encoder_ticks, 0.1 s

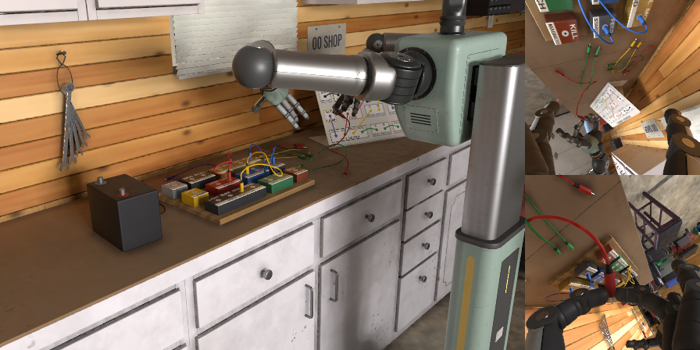R joints 93 58 -92 101 -58 34 -6, 532 -151 225, -5 69 -72, -86 34 38, 6, tips 0 -13 129, 23 78 145, 0 10 129, -23 78 145. L joints 106 62 -102 118 -38 9 -32, 574 116 290, 38 -67 -64, 89 9 44, 126, tips 0 76 145, 23 -102 129, 0 -74 147, -23 -102 129. Torso joints 832. Base. Camera -611 1358 658, 67 -66 -33, -70 -71 -2
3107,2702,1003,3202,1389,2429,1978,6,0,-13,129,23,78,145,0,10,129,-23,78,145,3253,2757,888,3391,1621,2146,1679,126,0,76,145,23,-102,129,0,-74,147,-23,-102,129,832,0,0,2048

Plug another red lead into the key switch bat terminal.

3070,2745,1074,3199,1411,2496,2190,0,0,-4,124,23,78,145,0,-4,121,-23,77,145,3252,2757,888,3391,1621,2146,1679,126,0,75,145,23,-102,129,0,-74,147,-23,-102,130,832,0,0,2048
